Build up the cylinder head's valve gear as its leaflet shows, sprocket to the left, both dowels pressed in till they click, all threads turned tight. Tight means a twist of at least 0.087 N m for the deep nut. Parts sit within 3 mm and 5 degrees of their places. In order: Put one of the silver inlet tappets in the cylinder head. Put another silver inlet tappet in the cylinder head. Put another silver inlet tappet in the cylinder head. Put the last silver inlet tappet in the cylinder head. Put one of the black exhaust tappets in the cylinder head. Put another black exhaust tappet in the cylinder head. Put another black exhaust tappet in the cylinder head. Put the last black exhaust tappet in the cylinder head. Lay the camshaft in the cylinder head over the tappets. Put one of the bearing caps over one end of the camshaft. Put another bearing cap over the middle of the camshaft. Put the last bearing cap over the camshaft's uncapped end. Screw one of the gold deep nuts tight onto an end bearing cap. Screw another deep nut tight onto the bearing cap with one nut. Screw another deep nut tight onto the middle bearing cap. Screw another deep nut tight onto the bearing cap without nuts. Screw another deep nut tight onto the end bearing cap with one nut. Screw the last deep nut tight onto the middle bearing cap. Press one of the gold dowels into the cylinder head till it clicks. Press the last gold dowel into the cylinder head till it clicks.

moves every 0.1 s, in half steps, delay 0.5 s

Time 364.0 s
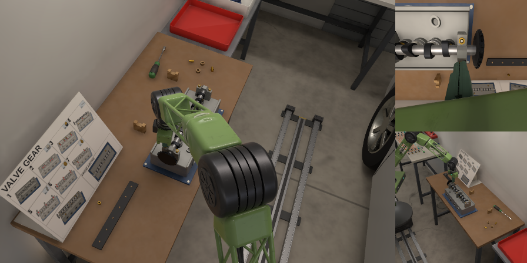C554 R497767428500600500502500400000e531646334

R500500500500420500500
R500500500500420500500
R500500500500418500500
R500500500500418500500
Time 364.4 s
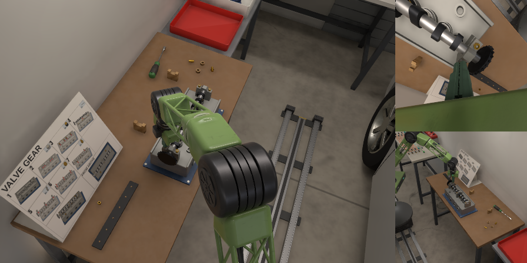C554 R497767428500600500560500420000e531646334

R500500500500418500500
R500500500500418500500
R500500500500418500500
R500500500500418500500
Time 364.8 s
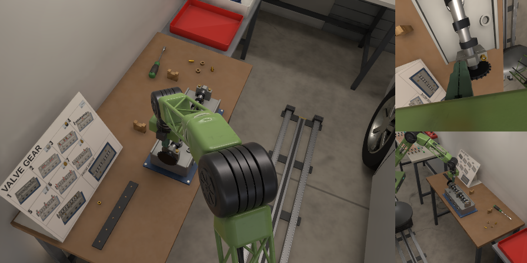C554 R497767428500600500595500469000e531646334

R500500500500418500500
R500500500500418500500
R500502500500418500500
R500500500500418500500
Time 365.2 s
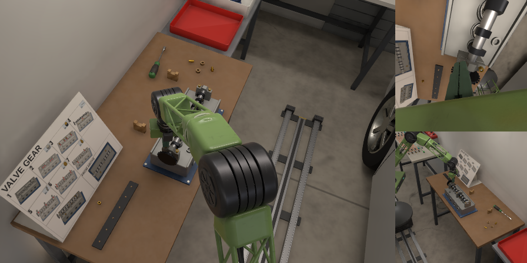C554 R497767428500600500595500531000e531646334

R500500500500418500500
R500500500500418500500
R500500500500420500500
R500500500501420498500
